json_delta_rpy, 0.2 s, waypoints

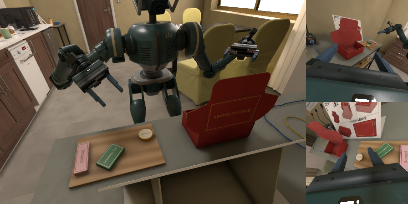R 480 -228 979, 62 59 -52, 50 -81 -32, 64. L 300 351 992, 70 -71 -7, -72 -70 -1, 110. Base. Camera 929 -158 1241, -82 12 -56, 18 98 -4

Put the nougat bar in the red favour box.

{"right": {"position": {"x": 13.5, "y": -26.0, "z": -16.7}, "rotation": {"roll": -5.8, "pitch": 5.1, "yaw": -3.8}}, "left": {"position": {"x": 0.2, "y": 0.0, "z": 0.0}}, "base": {"forward": -0.1, "left": -0.1, "turn_left": 0.0}}
